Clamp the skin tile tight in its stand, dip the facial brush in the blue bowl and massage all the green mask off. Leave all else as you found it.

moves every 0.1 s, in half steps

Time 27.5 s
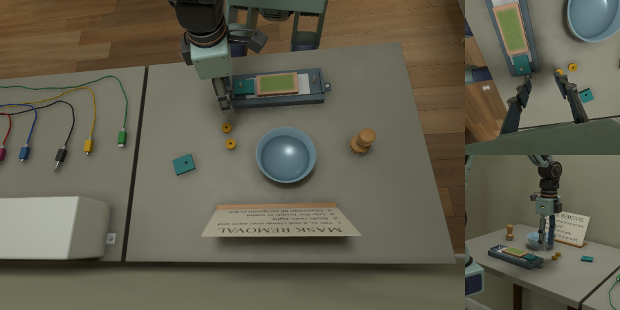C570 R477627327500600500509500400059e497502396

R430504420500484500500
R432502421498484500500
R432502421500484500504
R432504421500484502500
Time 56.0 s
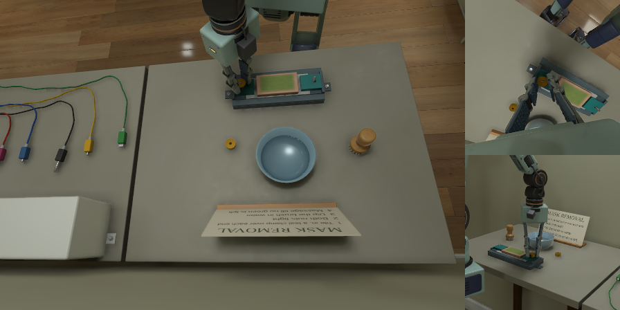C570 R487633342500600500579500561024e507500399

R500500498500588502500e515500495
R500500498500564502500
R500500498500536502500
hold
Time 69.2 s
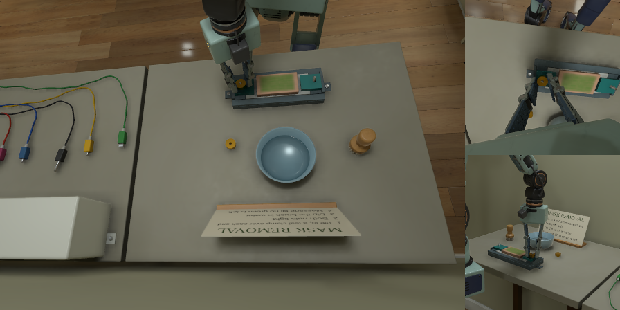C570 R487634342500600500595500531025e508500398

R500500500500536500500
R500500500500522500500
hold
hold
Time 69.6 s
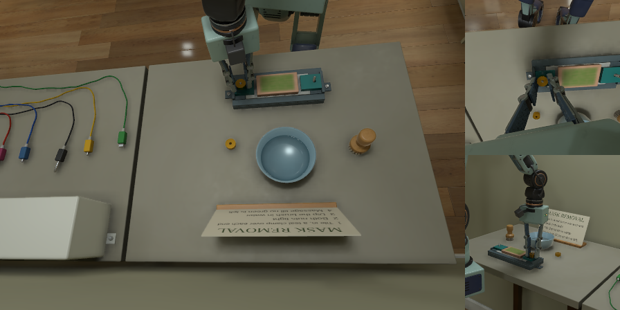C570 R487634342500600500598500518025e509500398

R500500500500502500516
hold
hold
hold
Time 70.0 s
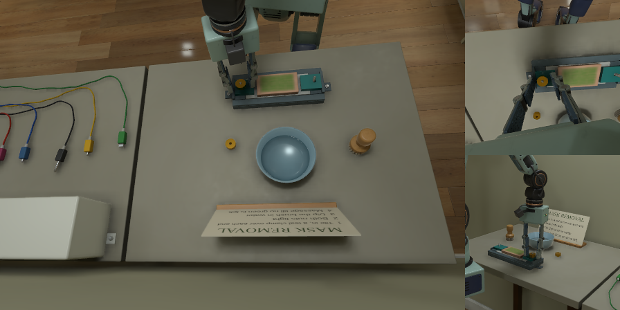C570 R487634342500600500598500518041e509500398

hold
hold
R500486500
R498470498500496500500
R497456490500474500500
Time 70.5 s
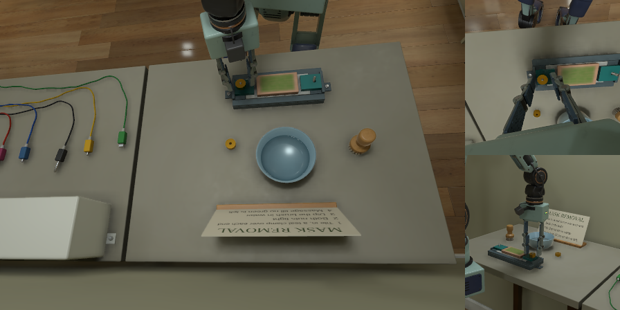C570 R487631341500600500598500519041e508500400

R494456479500450500500
R493474467500428500500
R492496463502412500503
R490508459502406500500
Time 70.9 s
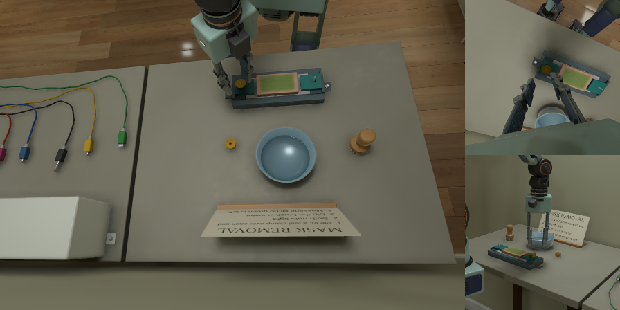C570 R486625335500600500576500564041e508500400

R490510459500404498500
R490508461500404498500
R490508459498404500500
R492508459498404500500
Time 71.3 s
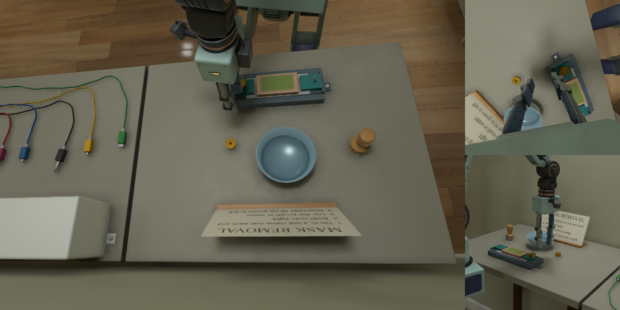C570 R483627326500600500514500599044e506503391

R492508461500404498500
R490506459500404498500
R490506459498406500500
R490508459498404500500
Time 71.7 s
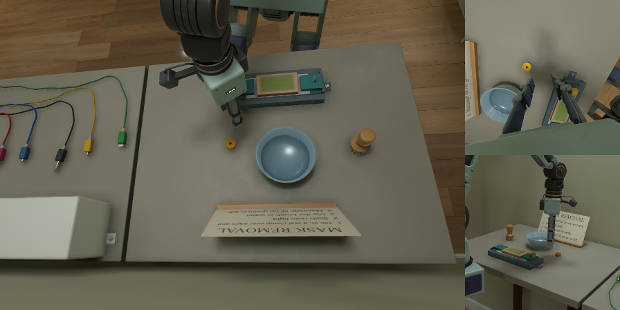C570 R481628317500600500445500584044e502506384

R490508459500404500503
R490508461500408500500
R492508463498412498500
R493516471498432498500
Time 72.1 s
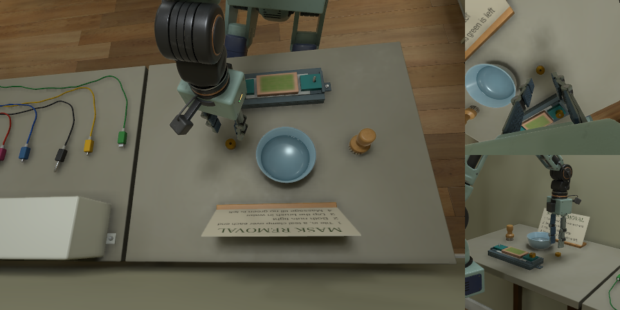C570 R480630310500600500407500536047e497510378

R496524481500456500500
R501526492500478500500
R498520498
R498512500
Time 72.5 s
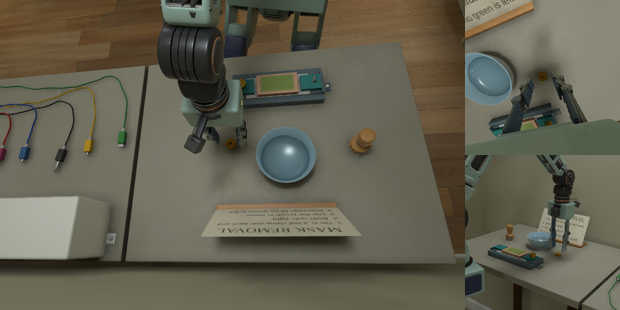C570 R479635306500600500400500508047e495513374

R500506500
hold
hold
hold
R500510500
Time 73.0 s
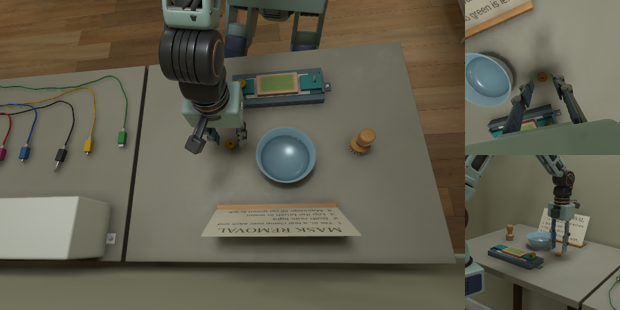C570 R479636306500600500400500508047e495513374

R502520500500502500495
R502528500
R500526500
R500518500
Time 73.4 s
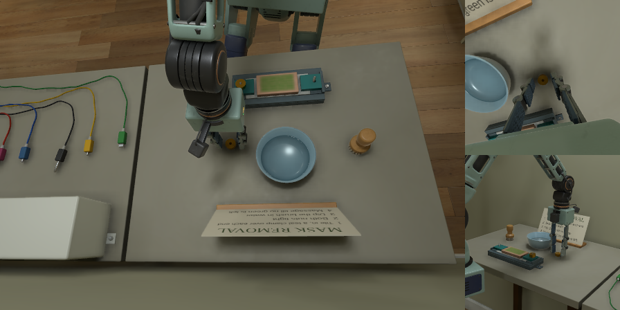C570 R479641306500600500400500509042e494515371

R500508500500502500478
hold
R500502500
hold
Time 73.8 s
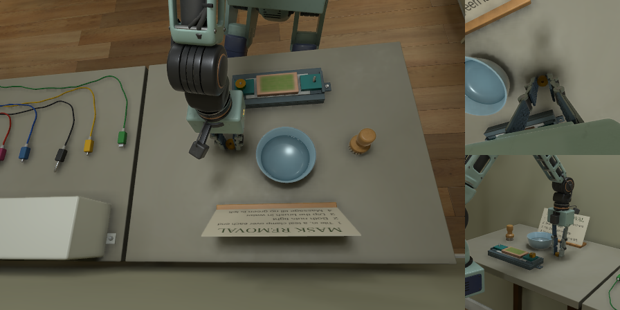C570 R479642306500600500401500510025e494515370

R500502500500500500492
hold
hold
R500488500500498500500
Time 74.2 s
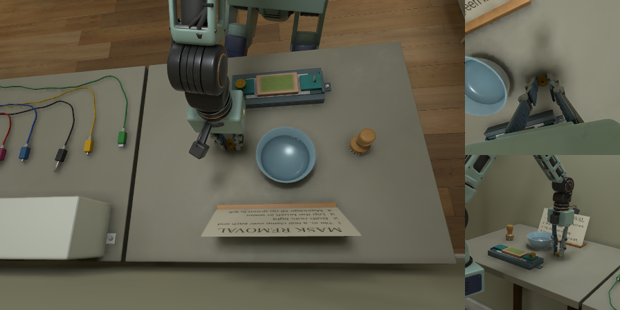C570 R479642306500600500401500510024e494515370

R504472502500492500500
R519464514500468500500
R538466526500440500500
R551472533500418500500
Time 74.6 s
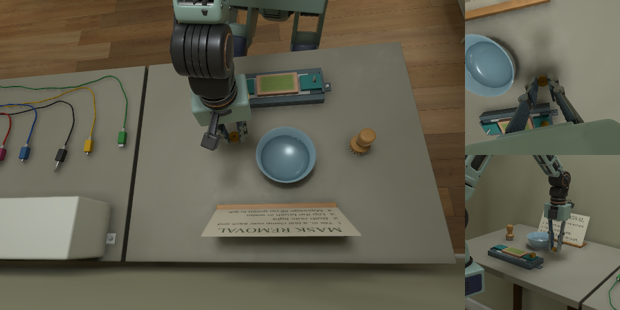C570 R483635309500600500401500486024e495511376

R557480536500408500500
R558484538500404500500
R558484538502404498500
R558484538502406498500
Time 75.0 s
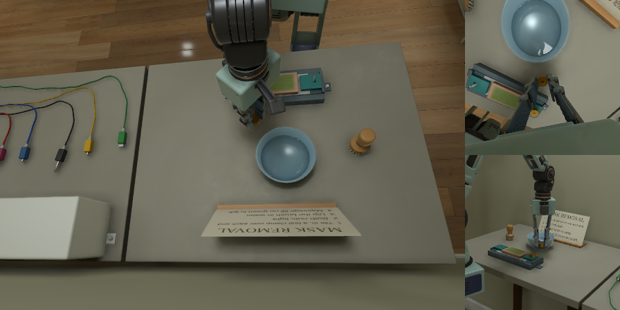C570 R496631317499600499435499424024e497506385

R558486538502404498500
R558484538500404498500
R558484538500404498500
R558484538500404500500
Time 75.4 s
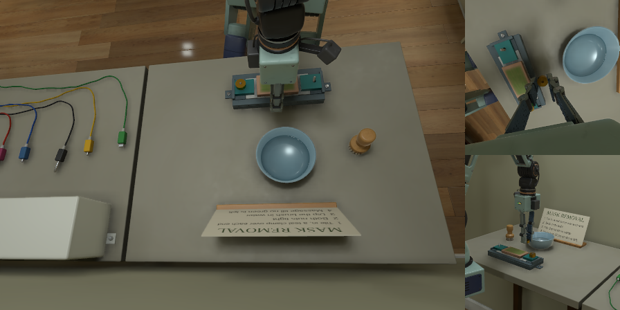C570 R509628326500600499503499400024e500502393

R558486538502404500500
R558484538502404498500
R556484538502406498500
R554484538500408498500
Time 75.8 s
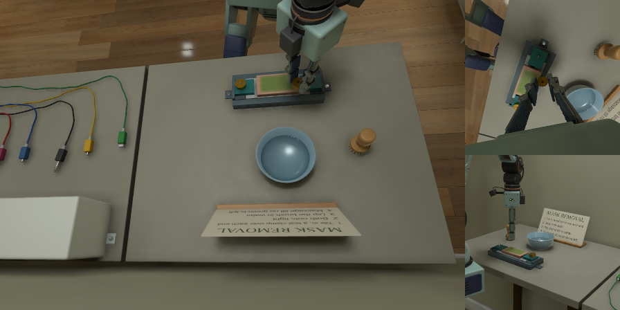C570 R521625335499600500569500428024e503500400

R553490536500416498500
R540502526500434498500
R526514517502456498500
R513518507502478498500
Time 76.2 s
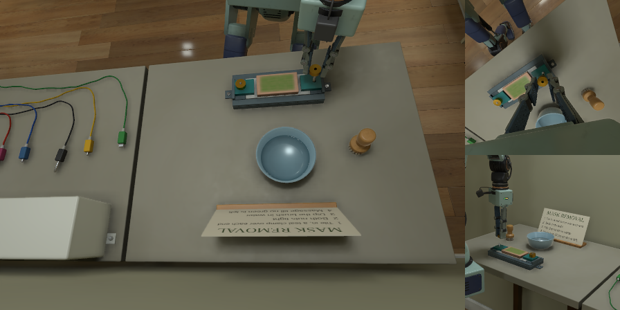C570 R530625341500600500595500470024e505499404

R504518502
R500514500
R500508500498500500500
R500502500
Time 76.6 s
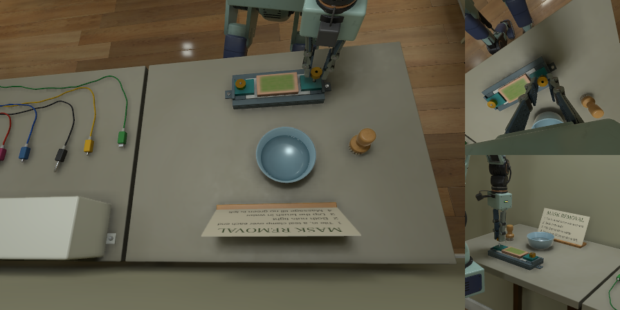C570 R531628341500600500596500473024e505500401

hold
hold
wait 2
R500504500
R500510502
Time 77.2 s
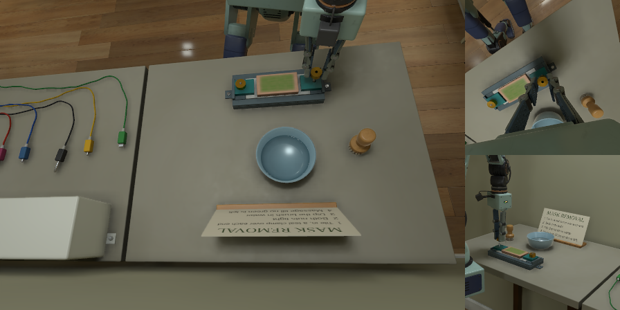C570 R531628341500600500596500473024e505500401

R500512502
R500508500
R500508500
R500508500
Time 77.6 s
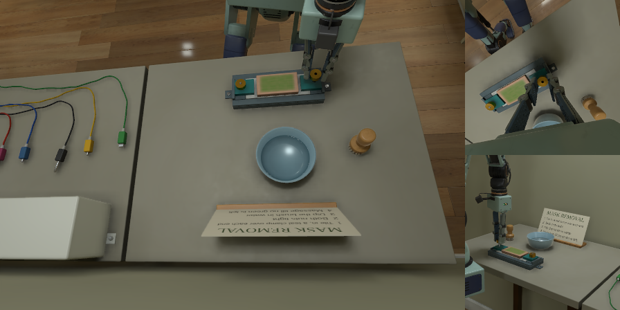C570 R531630342500600500596500473024e504500399

hold
hold
hold
R500504500
R500508500
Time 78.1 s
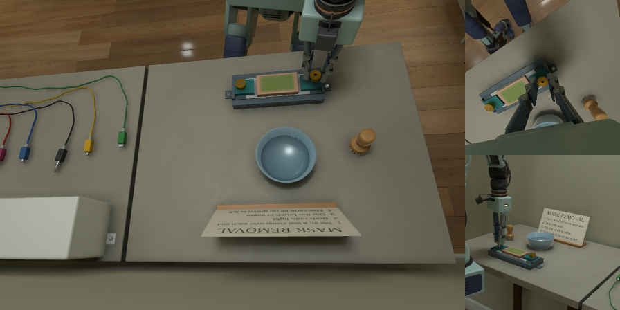C570 R531631342500600500596500473024e504500398

R500510500
R500508500500504500490
R500504498500524500500
R500502500500550500500
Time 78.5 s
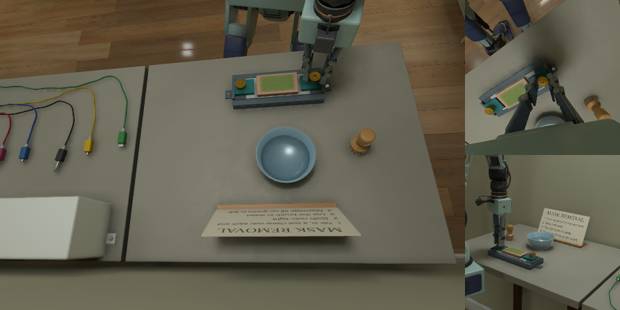C570 R531633342500600500596500470024e504501397

R500502500500578502500
R500502500500596502500
R500502500500604500500
R498502500500604500500
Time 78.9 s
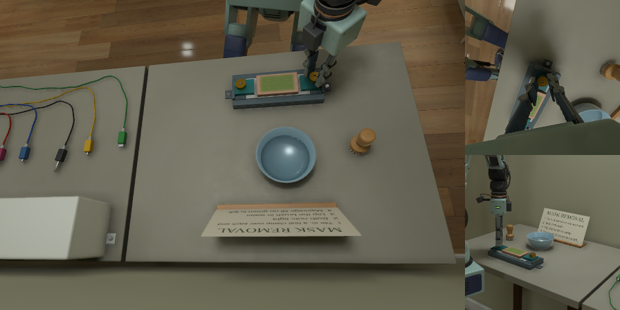C570 R531633342500600500553500415024e506500398

R500502500500604502500
R500502500502606502500
R498504500500606500500
R498504500500608500500
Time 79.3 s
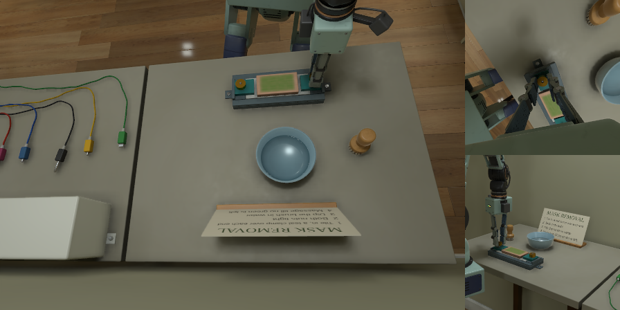C570 R531633341500600499477499403024e508500398

R498504500502608500500
R500504500500606500500
R500504500500604502500
R500504500502604500500
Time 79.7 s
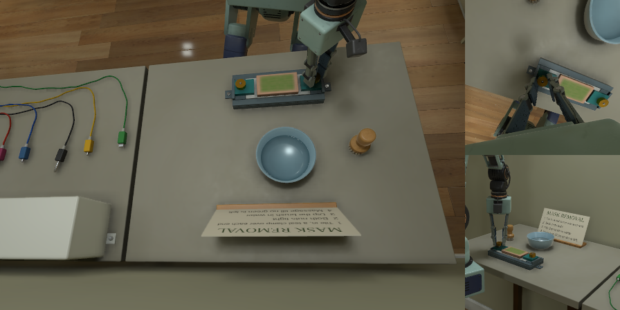C570 R531633341500600500414500449024e510500399

R500504502500608500500
R500504502500606502500
R500504502500606500500
R500504502500606500500
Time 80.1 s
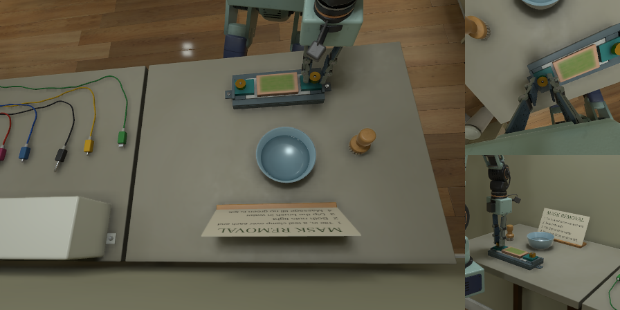C570 R531633341500600500401500517024e511500399

R500504500502604502500
R500504500500606500500
R500504500500608500500
R502504500500606502500
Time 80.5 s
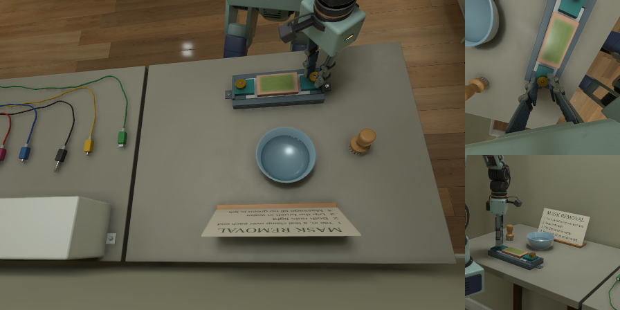C570 R531633341500600500444500583024e513500400

R502504500500606502500
R502504500500608500500
R502504500500606500500
R502504500500602500500
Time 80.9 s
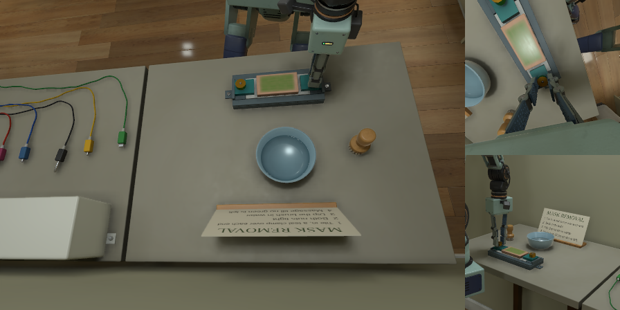C570 R531633341500600500529500596024e515500400

R502504500500586500500
R502504498500566500500
R500504498500536500500
hold
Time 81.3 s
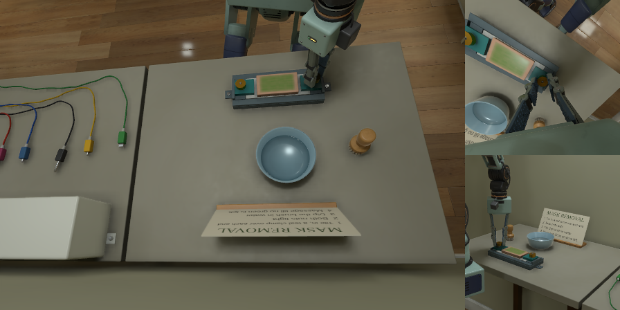C570 R531633342500600500571500570024e515500400

hold
R502504498500474500512
R502504498500446500500
R500502500500420500500
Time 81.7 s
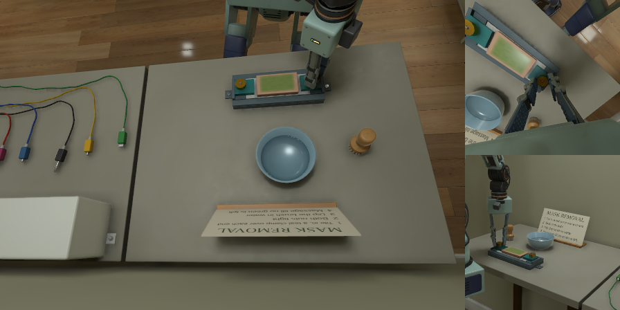C570 R531633341500600500556500583033e515500400

R498500502500402500500
R500500500500392498500
R500500500500392498500
R500500500500392500500
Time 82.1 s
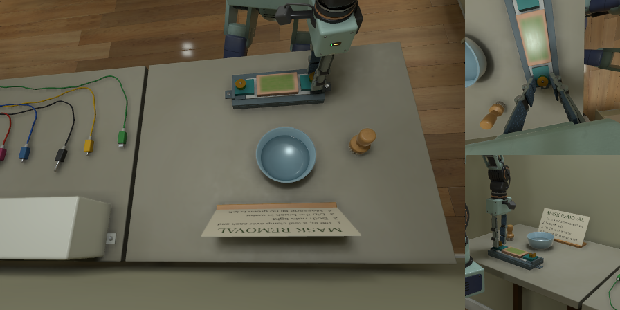C570 R531633341500600500483500598036e514500399

R500500500500392500500
R500500500500392500500
R500500500500392500500
R500500500502390500500
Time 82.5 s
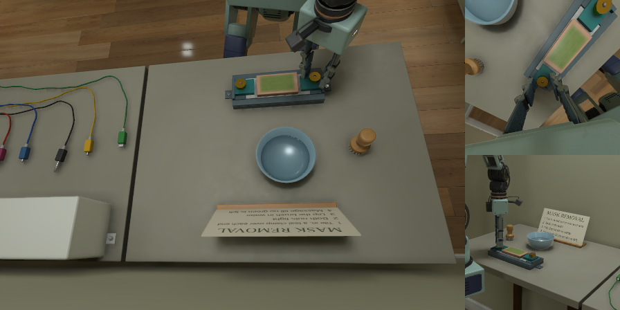C570 R531633341500600499416500555036e512500399

R500500500502390498500
R500500500500392498500
R500500500500392500500
R500500500500392500500
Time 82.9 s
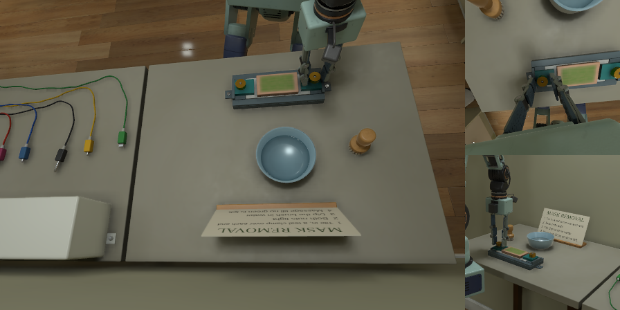C570 R531633341500600500403500476036e511500399

R500500500500392500500
R500500500500392498500
R500500500500392500500
R500500500500392500500
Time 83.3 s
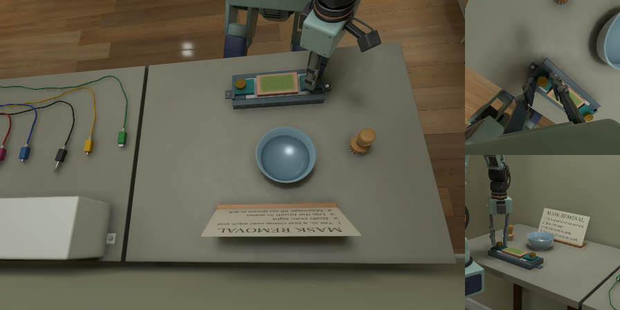C570 R531633341500600500451500413036e509500398

R500498500500390500500
R500498500500394500500
R500500500500394500500
R500500500500392500500
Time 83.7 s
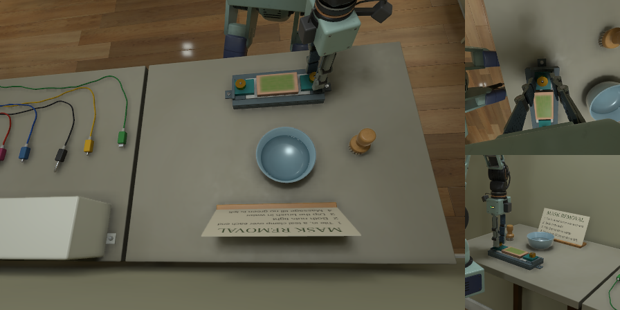C570 R531633342500600500530500405036e507500398

R500500500500390498500
R500500500502392500500
R498500500500396500500
R500500500500412498500
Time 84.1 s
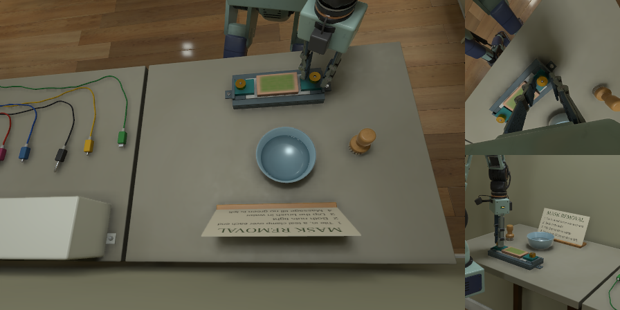C570 R531633341500600500590500456036e504501397

R500500502500438500480
R500500500500490500500
R500500500500540500500
R500500500500578500500
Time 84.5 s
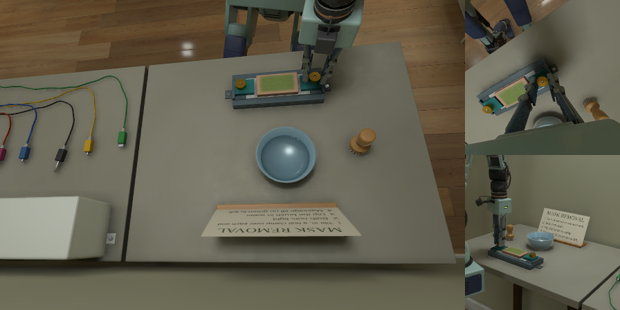C570 R531633342500600500595500468025e504501397

R500500500500598500500
R500500500500606502500
R500500500500608502500
R500500500500608500500
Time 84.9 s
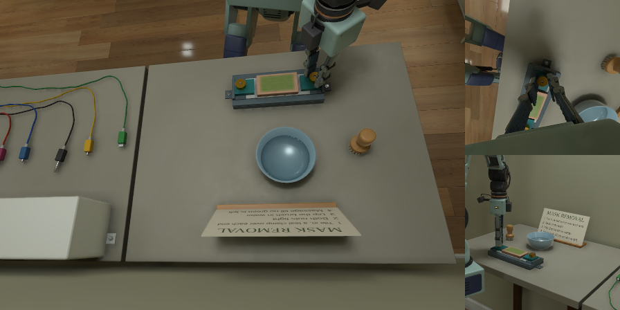C570 R531633342500600500545500410024e507500398

R500500500500608500500
R500502500500608502500
R500502500500606500500
R500502500500608500500
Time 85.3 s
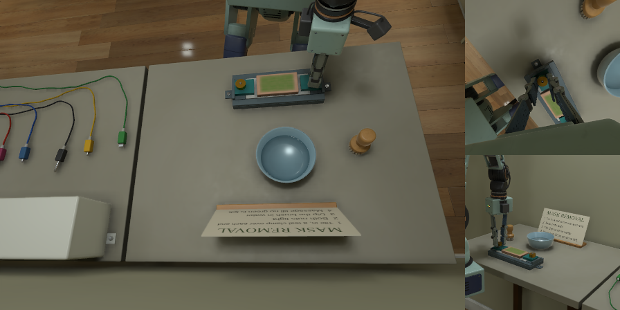C570 R531633341500600500466500406024e509500398

R500502500500610500500
R500502500500608500500
R500502500500608502500
R500502500500608502500
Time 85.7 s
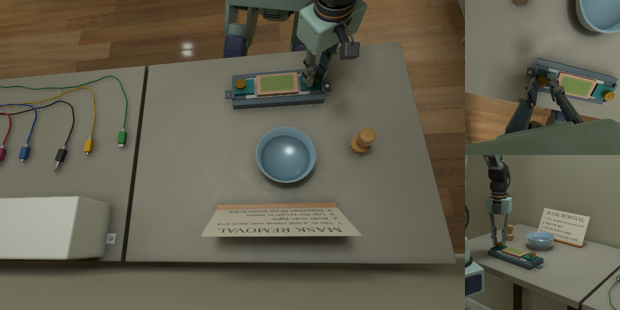C570 R531633341500600500408500462024e511500399

R500502500500606500500
R500502500500608500500
R500502500500608502500
R500502500500610502500
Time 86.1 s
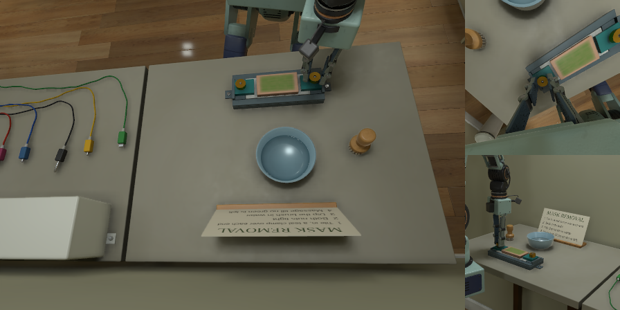C570 R531633341500600500405500532024e512500399

R500502500500608500500
R500502500500608500500
R500502500500608502500
R500502500500610502500
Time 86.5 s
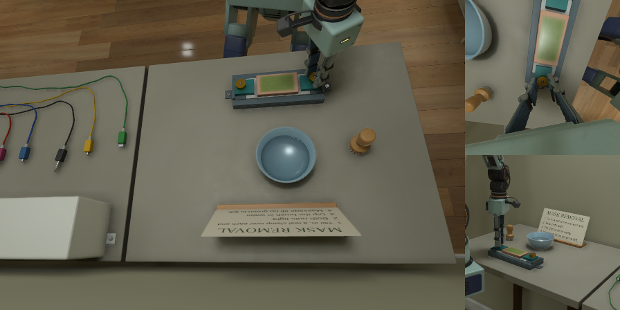C570 R531633341500600500468500595024e514500400

R500502500500608500500
R498502500500608500500
R500502500500604500500
R500502500500588500500
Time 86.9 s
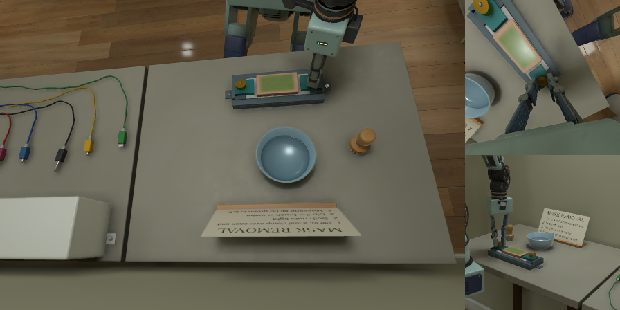C570 R531633341500600500546500589024e515500400

R500502500500566502500
R500502500500536502500
R498502500500512500500
hold
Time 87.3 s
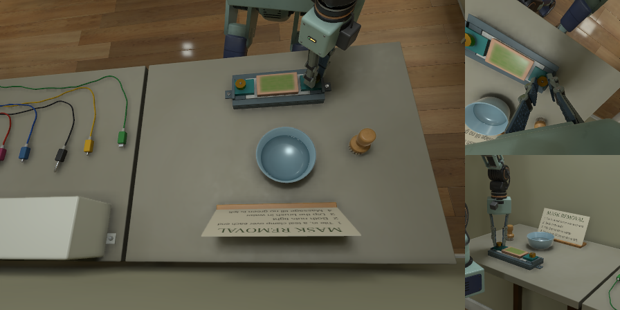C570 R531633341500600500572500570024e516500400

hold
R500502500500474500512
R500502500500444500500
R500500500500418500500
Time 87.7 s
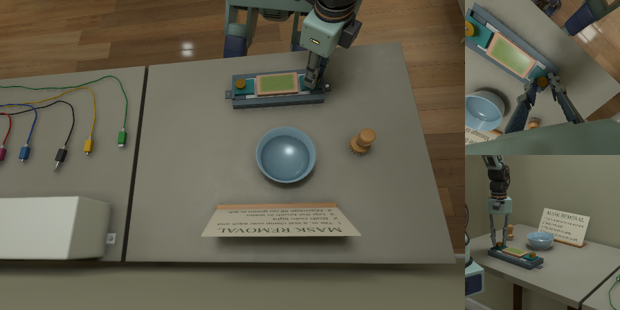C570 R531633341500600500557500582034e515500400

R500500500500400500500
R500500500500392500500
R500500500500392498500
R498500500502392498500
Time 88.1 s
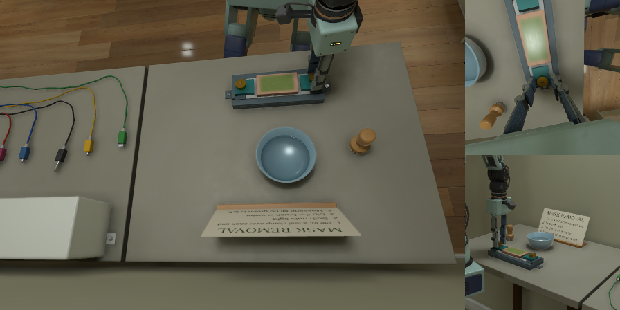C570 R531633342500600500492500600036e514500400

R498500500500390500500
R500500500500390500500
R502498500500390500500
R500500498500390500500
